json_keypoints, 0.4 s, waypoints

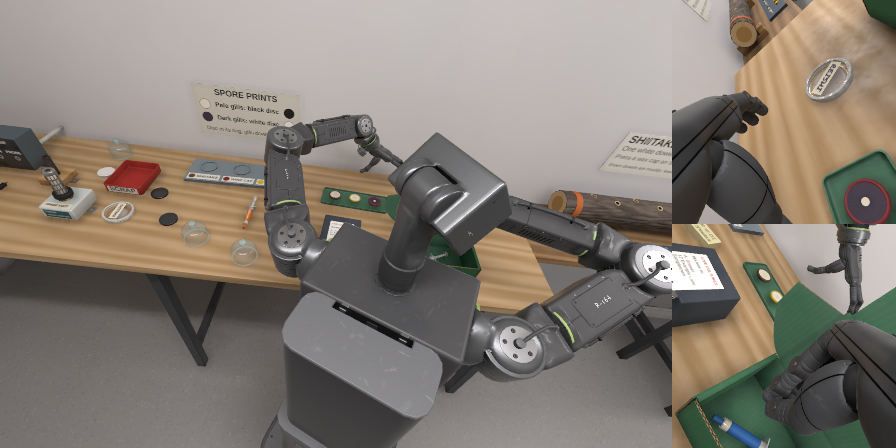R 364 -22 202, 0 0 -100, 67 74 0, 0, tips 12 34 104, 18 41 105, 3 42 105, -10 42 102, -24 45 92. L 630 208 132, 2 -4 -100, -50 87 -4, 81, tips 12 31 90, 18 -110 90, 3 -110 91, -11 -110 89, -26 -105 71. Base. Camera -281 -18 784, 65 27 -71, 46 -88 9
{"right": {"points": [364.4, -22.3, 322.4, 357.3, -29.7, 202.5, 370.7, -14.9, 202.4], "thumb": [11.7, 34.0, 103.9], "index": [18.4, 41.2, 105.2], "middle": [3.1, 41.5, 104.7], "ring": [-10.4, 42.3, 102.3], "little": [-23.6, 44.6, 91.9]}, "left": {"points": [627.2, 212.4, 251.5, 604.8, 251.7, 129.5, 654.8, 164.5, 133.7], "thumb": [11.6, 30.9, 89.8], "index": [17.8, -110.0, 89.7], "middle": [3.2, -110.4, 91.1], "ring": [-10.6, -109.8, 88.6], "little": [-25.6, -104.6, 70.6]}, "base": [0.0, 0.0, 0.000]}

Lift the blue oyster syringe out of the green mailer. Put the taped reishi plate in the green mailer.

{"right": {"points": [393.5, -33.6, 291.0, 371.9, -58.0, 171.1, 413.8, -9.6, 170.9], "thumb": [12.5, 9.5, 103.8], "index": [17.9, 69.1, 106.7], "middle": [3.0, 66.0, 105.8], "ring": [-10.7, 66.7, 102.5], "little": [-23.9, 66.3, 92.5]}, "left": {"points": [638.7, 153.5, 241.5, 616.5, 192.9, 119.5, 665.8, 105.3, 123.7], "thumb": [13.3, 10.5, 101.5], "index": [17.7, -97.9, 96.7], "middle": [3.2, -102.9, 94.6], "ring": [-10.7, -107.0, 90.5], "little": [-24.6, -102.6, 72.6]}, "base": [0.1, -0.1, 0.000]}
